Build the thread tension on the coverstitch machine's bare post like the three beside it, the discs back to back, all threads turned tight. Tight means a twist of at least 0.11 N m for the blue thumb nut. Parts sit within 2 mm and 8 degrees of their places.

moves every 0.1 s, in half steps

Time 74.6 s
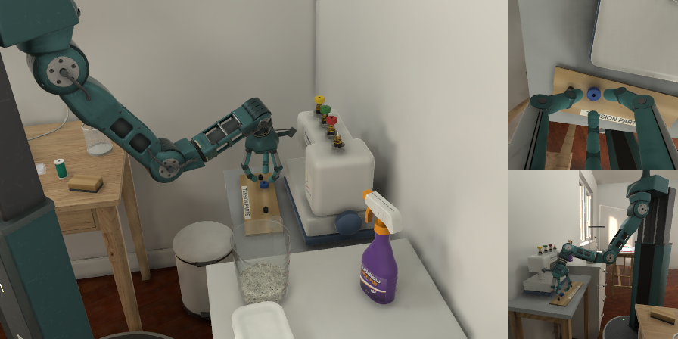C532 R499712583500600500481500402037t500473652i524514652m477513652e439668534

R500516497
R500522497
R500524500
R500524500
R500520500
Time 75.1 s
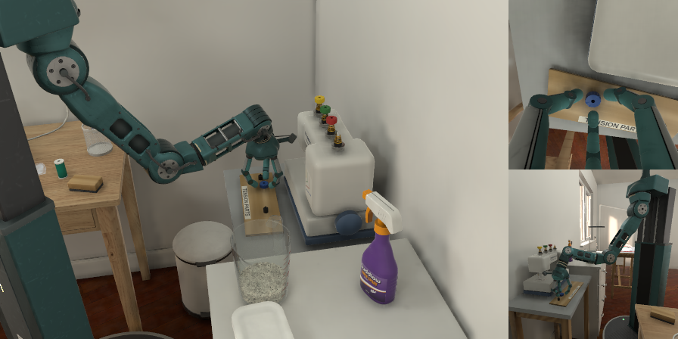C532 R499718582500600500481500402037t500473652i524514652m477513652e438668534

R500512500
hold
hold
Rt500501500i499499500m501499500
Rt500505500i496498500m504498500
hold
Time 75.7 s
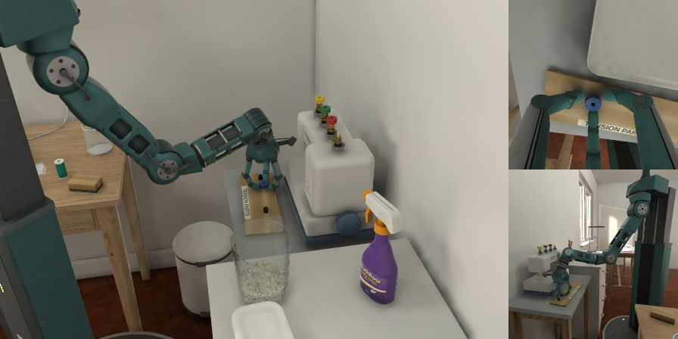C532 R499719582500600500481500402033t500476652i522513652m479512652e438668534

Rt500505500i496498500m504498500
Rt500505500i496498500m504498500
Rt500505500i496498500m504498500
Rt500505500i496498500m504498500
Rt500501500i499500500m501500500
Rt500503498i495497497m505497497
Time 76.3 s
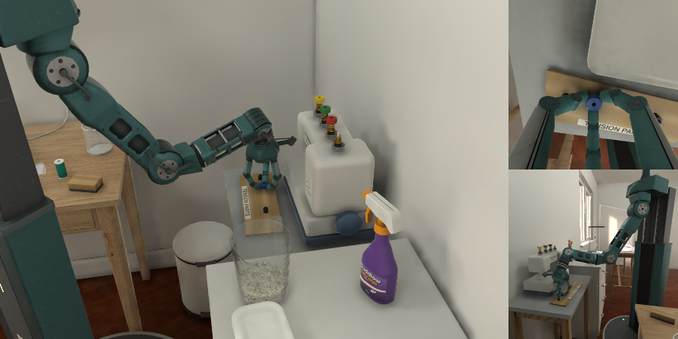C532 R499719582500600500481500402023t500481653i518510653m482510653e438668534

Rt500506496i491495495m509495495
Rt500509496i489494494m512493494
Rm511494495
hold
hold
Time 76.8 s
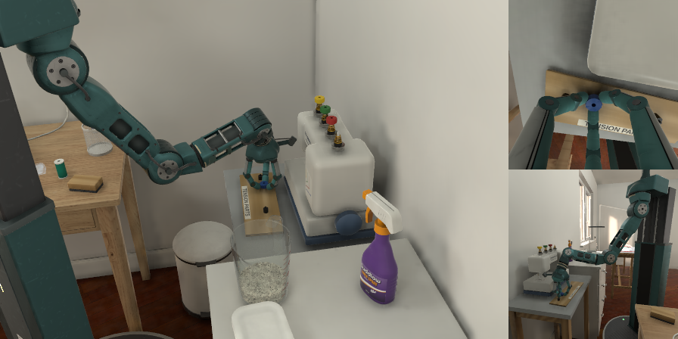C532 R499719582500600500481500402021t500482652i517510652m483510652e438668534

hold
R500496500
R500490500
R500484500
R500482500
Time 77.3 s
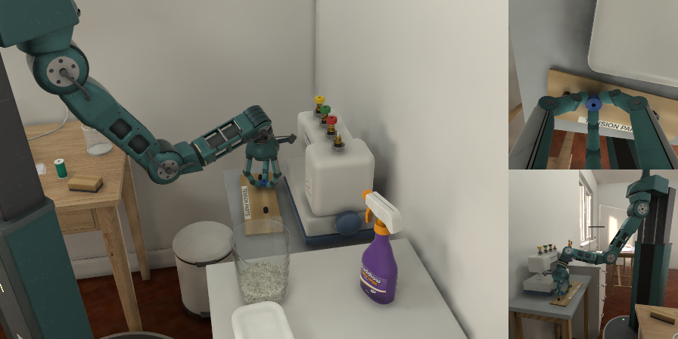C532 R499717582500600500481500402021t500482652i517510652m483510652e438668534

R500478500
R500478500
R500484500
hold
hold
hold
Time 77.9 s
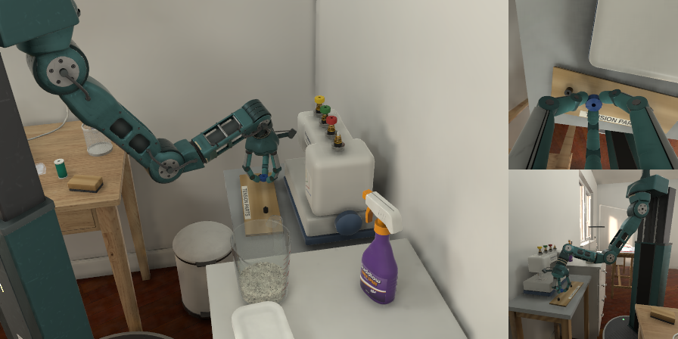C532 R499713582500600500481500402021t500482652i517510652m483510652e439668534

R498488499501500498500
R497474497504502495500
R490462490509504489500
R484456482514508483500
R476450473516512480500
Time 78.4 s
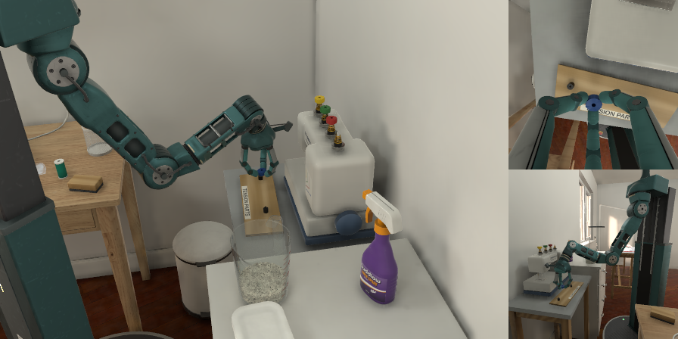C532 R497706581508600506479507403021t500482652i517510652m483510652e434671531

R471446466519516477500
R477444461520518475500
R486438457519518477500
R502428453512518482500
R516420449507516488500
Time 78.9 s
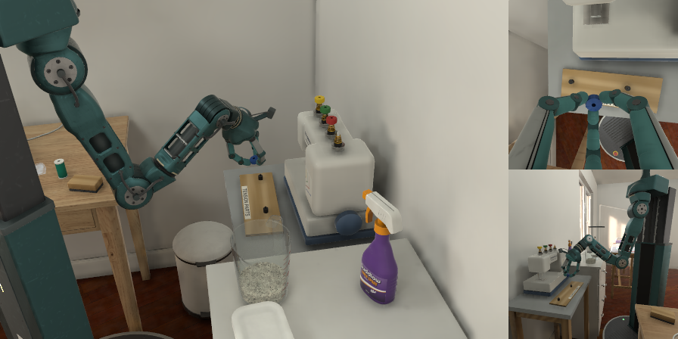C532 R493689570530593519468529410021t500482652i517510652m483510652e420678522

R528418446503516490500
R534418445501516493500
R537418448501514493500
R539418449502514494500
R542420449502514494500
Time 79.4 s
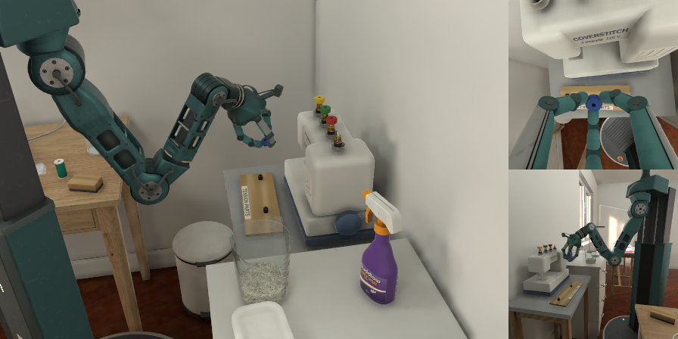C532 R503667556540590517458534416021t500482652i517510652m483510652e433673521

R544422448501514493500
R552430449498512496500
R561440454497508503500
R567452459494498513500
R570460464488490524500
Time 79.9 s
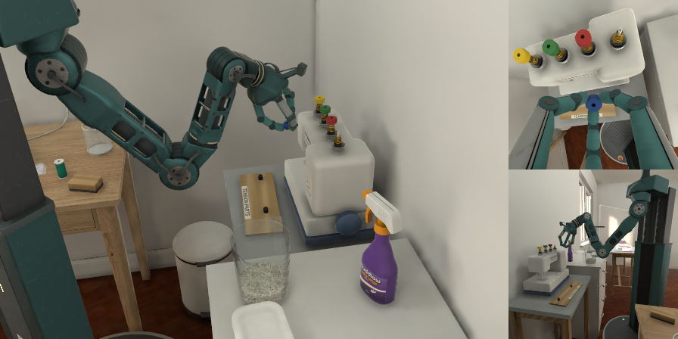C532 R517650543540591512451532419021t500482652i517510652m483510652e454661518

R576468466486488530500
R581474470486486530500
R580480472486486530500
R575484474487486528500
R562496481491490524500
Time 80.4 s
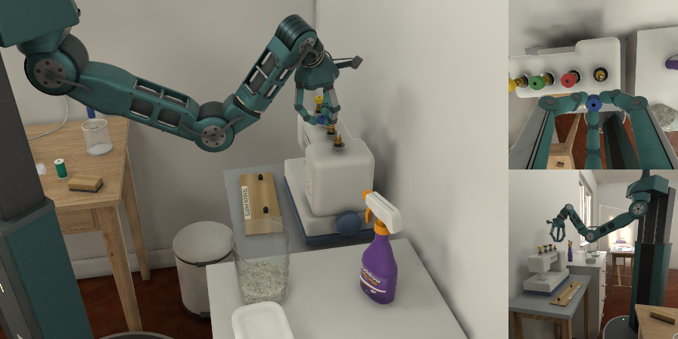C532 R537643534511599503457508410021t500482652i517510652m483510652e475633515

R547508487493494518500i491495496
R531518494496496512500
R518522500497498507500
R509518502
hold
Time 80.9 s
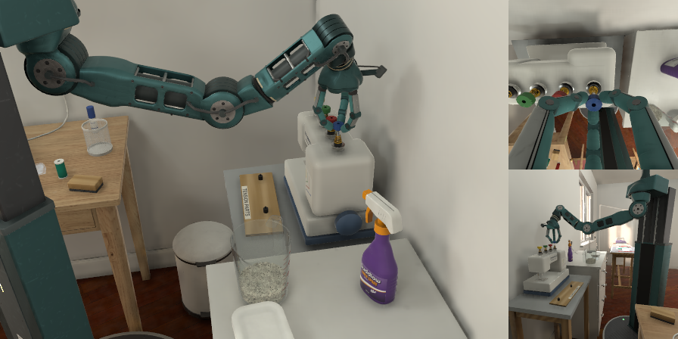C532 R544647532500600500459500409021t500482652i517510652m483510652e480622515

hold
hold
hold
R500504500
R499506502
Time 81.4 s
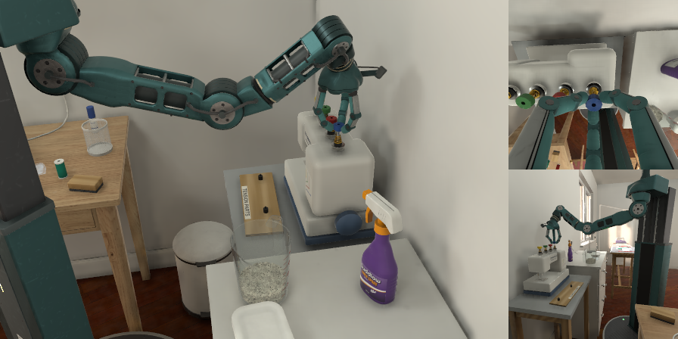C532 R544648533500600500459500409021t500482652i517510652m483510652e480623515

R497508500
R498508499
R500508500
R500506500
R500506500
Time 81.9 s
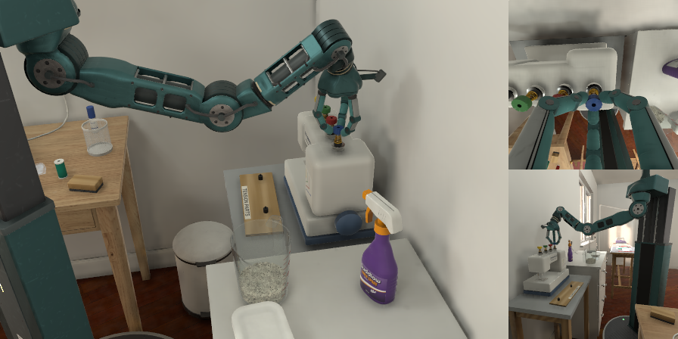C532 R544650533500600500459500409021t500482652i517510652m483510652e479624515

hold
hold
hold
R500500500500516500500
R500500500500534500500
R500500500500540500500
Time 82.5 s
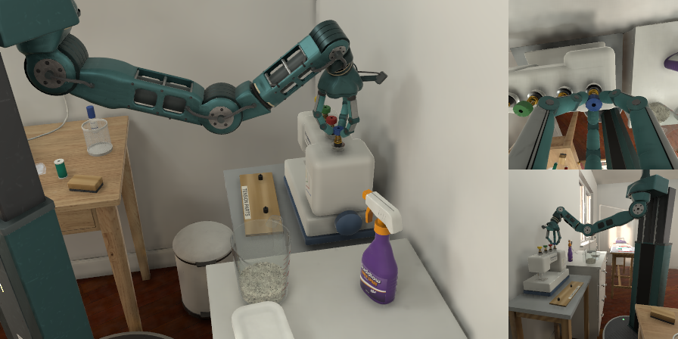C532 R544650532500600500449500414021t500482652i517510652m483510652e479626515

R500500500500540500500
R500500500500540500500
R500500500500536500500t500506497i493496497m508495496
R500500500500522500500t500502499i498499499m503498499
Rt500499500i501500500m499500500
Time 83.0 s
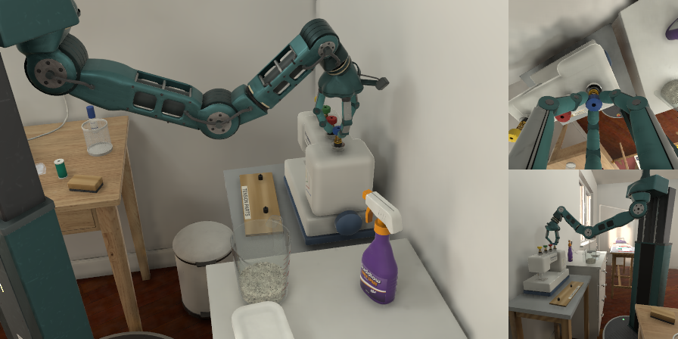C532 R544650532500600500424500435021t500482652i517510652m483510652e477630517

Rt500499500i501501500m499501500
R500500500500500500500t500498500i501501500m498501500
Rt500498500i502501500m498501500
Rt500493500i505503500m495503500
Rt500490500i508505500m492505500
Rt500491500
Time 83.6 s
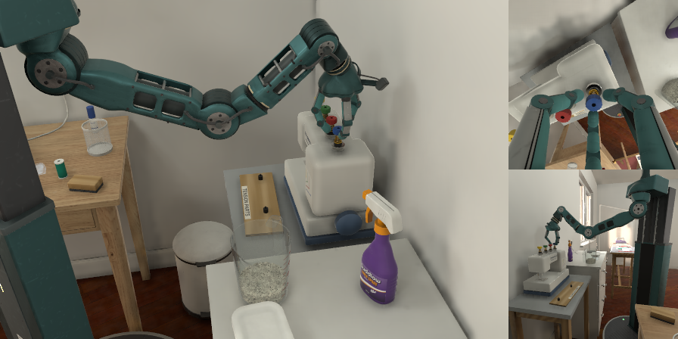C532 R544650532500600500424500435038t500473652i524514652m476514652e477630517

hold
hold
hold
R500500497
R494500479
R489500460
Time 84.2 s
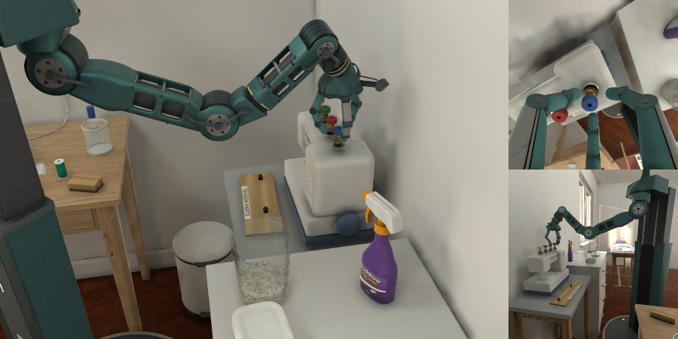C532 R544650530500600500424500435045t500469652i527516652m473515652e477630516

R484500459
R481500469
R475500477
R470500486t500504499
R464500499t500505499
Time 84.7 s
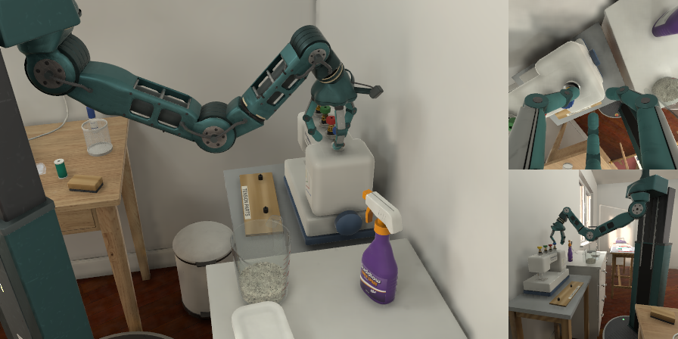C532 R539650522500600500424500436046t500468652i527516652m473515652e475635512

R463500514t500504499
R473500530t500502500
R487502536
R504502537t500497501
R516504531
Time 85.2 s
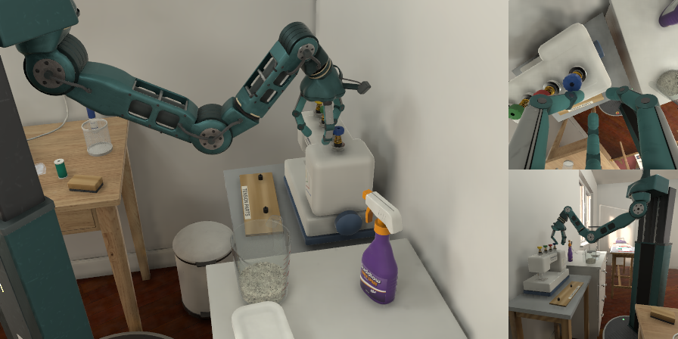C532 R534650529500600500424500435041t500476650i527516652m473515652e473638515

R526502521t500493502
R531502512t500490503
R536502501t500489503
R534502486t500491502
R524502473t500496501
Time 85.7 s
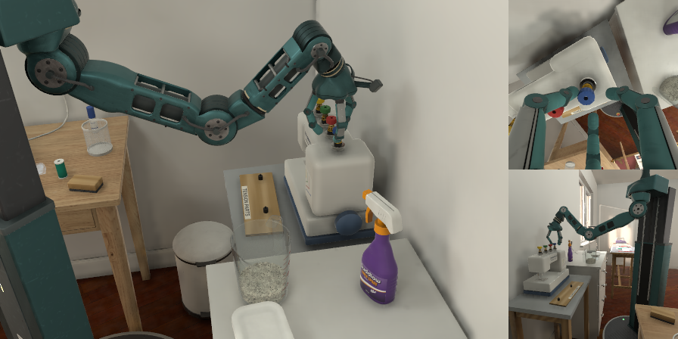C532 R541650530499600500424500435048t500464653i527516652m473515652e476633516

R511500470
R499498476t500502500
R489498478
R480500481t500505499
R473500483t500507498
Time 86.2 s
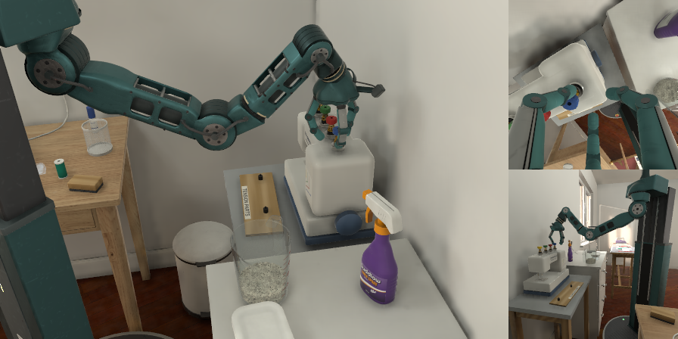C532 R540650523501600500424500435051t500461654i527516652m473515652e475634512

R464500497t500509498
R461500513t500509498
R470500530t500506498
R484500539
R504502537t500499500
